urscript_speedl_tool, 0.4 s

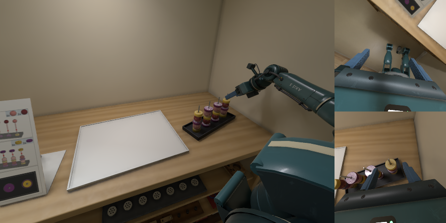R 337 297 654, -34 71 62, 88 -1 48, 67. L -364 125 53, 0 100 0, 75 0 66, 110. Base. Head -41 31. Camera 448, 0 51 86, 100 0 0

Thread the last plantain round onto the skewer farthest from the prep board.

speedl(in_tool([0.054, 0.002, -0.202, 0.00, 0.01, 0.00]), a=5) # right
rq_move(1) # right
speedl(in_tool([0.000, 0.000, 0.000, 0.00, 0.00, 0.00]), a=5) # left
rq_move(0) # left
set_base([0.000, 0.000, 0.000])
set_head([0.00, 0.00])
